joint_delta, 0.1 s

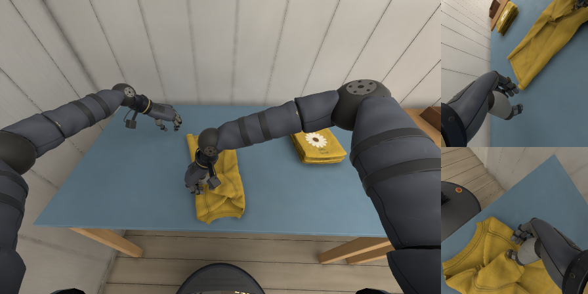R joints 96 9 -115 100 96 -49 -12, 406 51 46, 6 -34 -94, -14 93 -34, 19, tips 15 31 124, 21 65 125, 4 65 125, -13 63 121, -28 65 109. L joints 81 41 -89 66 115 -53 -73, 669 218 93, 26 4 -97, -15 99 0, 25, tips 15 -26 124, 21 -66 125, 4 -67 125, -13 -67 122, -28 -69 109. Torso joints 663. Base. Head 0 48. Camera 129 0 573, 67 0 -74, 0 -100 0

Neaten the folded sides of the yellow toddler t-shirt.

R493528516513507518481505t500496500i500502500m500501500r500504500l500504500 L500500500499501500499499t500500500m500500500l500501500 E500500
